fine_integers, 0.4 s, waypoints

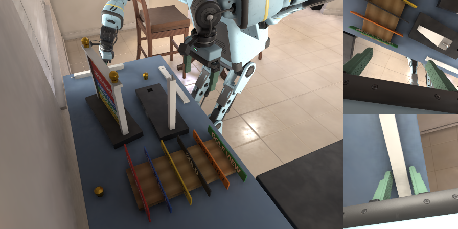R 568 -310 17, 30 -7 -95, -21 -98 1, 36. L 469 368 319, 0 0 -100, 0 -100 0, 110. Base. Camera 898 827 761, -41 -59 -70, -82 57 0
56826,-30961,1704,30474,-3273,4826,3552,46894,36773,31905,31407,6,-13,11000,0,0,0

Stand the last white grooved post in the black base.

56837,-30961,1780,30477,-3278,4826,0,46882,36806,31898,31406,7,-17,11000,3,6,0
